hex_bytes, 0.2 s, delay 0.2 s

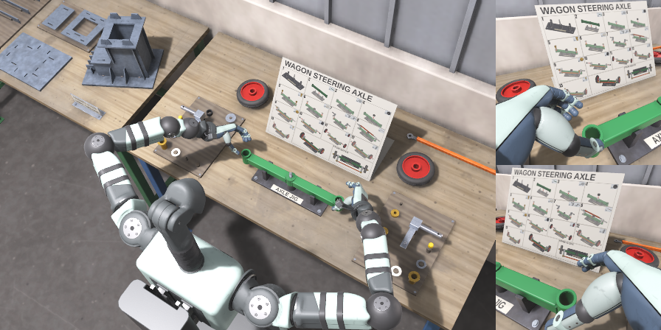R 115 1628 826, -59 72 36, 56 4 83, 81, tips 12 -10 103, 20 89 104, 5 89 105, -9 34 56. L -203 1630 1041, 56 72 -42, -55 -6 -83, 51, tips 13 -7 105, 18 -73 106, 3 -68 105, -10 -70 102. Base. Camera 1743, -10 86 51, 99 11 0

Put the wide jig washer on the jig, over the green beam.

8008008008008008000008008008008008008008008008008008008008008008008008008004357FB8137F57F17EF7F98068017A980E82071D800800800
